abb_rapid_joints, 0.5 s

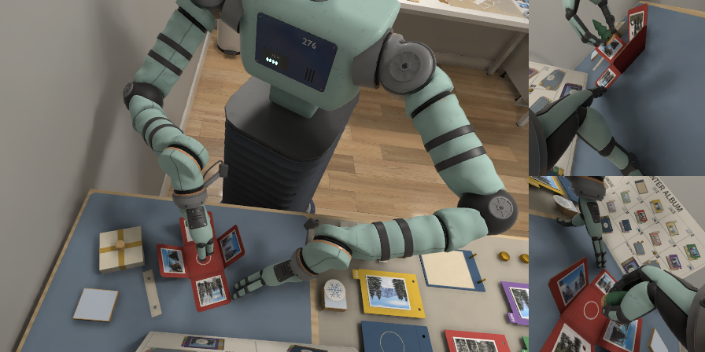R joints 51 20 -44 98 63 -87 42, 491 37 872, 1 1 -100, 68 74 1, 20, tips 13 22 104, 18 55 106, 4 55 105. L joints 49 66 -64 110 68 -48 32, 459 200 802, -4 3 -100, -74 67 5, 81, tips 13 31 89, 22 -120 82, 4 -129 85. Torso joints 246. Base. Camera 719 220 1528, -56 -20 -80, -49 86 13
T_ROB_R: MoveAbsJ [51.4,20.0,-44.0,97.5,62.5,-87.2,41.7], vmax, fine, tool0;
T_ROB_R: g_MoveTo 20.3;
T_ROB_R: Set_thumb [13.4,22.1,104.2];
T_ROB_R: Set_index [18.1,54.9,105.6];
T_ROB_R: Set_middle [3.6,55.1,104.8];
T_ROB_L: MoveAbsJ [48.5,65.5,-64.5,110.1,68.3,-47.8,32.1], vmax, fine, tool0;
T_ROB_L: g_MoveTo 80.6;
T_ROB_L: Set_thumb [12.8,31.3,89.1];
T_ROB_L: Set_index [22.3,-120.0,81.8];
T_ROB_L: Set_middle [3.6,-128.7,85.5];
Set_torso [245.5];
Set_base [0.0,0.0,0.0];

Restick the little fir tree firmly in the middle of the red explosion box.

T_ROB_R: MoveAbsJ [47.8,18.6,-46.4,92.4,56.8,-79.4,36.5], vmax, fine, tool0;
T_ROB_R: g_MoveTo 5.6;
T_ROB_R: Set_thumb [13.4,31.7,102.2];
T_ROB_R: Set_index [17.6,48.7,104.1];
T_ROB_R: Set_middle [3.6,51.2,103.1];
T_ROB_L: Set_thumb [13.4,30.8,89.7];
T_ROB_L: Set_index [22.2,-120.1,81.6];
T_ROB_L: Set_middle [3.6,-129.1,84.9];
